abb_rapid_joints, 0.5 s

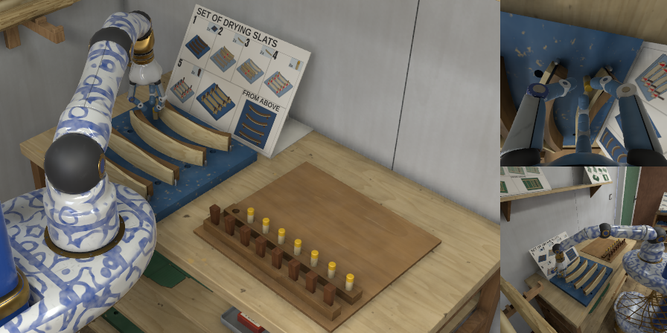R joints -38 73 4 41 -9 63 64, 575 408 75, 8 -1 -100, 93 -35 8, 25, tips 0 -20 146, 18 10 147, -17 10 146. Torso joints 560. Base. Camera -571 -1032 1240, 59 54 -60, 69 -73 2
MoveAbsJ [-38.3,73.0,4.3,41.0,-8.7,63.1,63.8], vmax, fine, tool0;
g_MoveTo 24.8;
Set_thumb [0.0,-20.4,146.4];
Set_index [18.0,10.3,146.7];
Set_middle [-17.4,10.2,146.5];
Set_torso [559.8];
Set_base [0.0,0.0,0.0];

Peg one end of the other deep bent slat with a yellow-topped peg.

MoveAbsJ [-36.3,61.9,4.2,54.9,-8.5,60.2,62.9], vmax, fine, tool0;
g_MoveTo 31.3;
Set_thumb [0.0,-23.6,146.4];
Set_index [20.9,12.4,146.5];
Set_middle [-20.6,12.4,146.5];
Set_base [-0.1,-0.1,0.0];
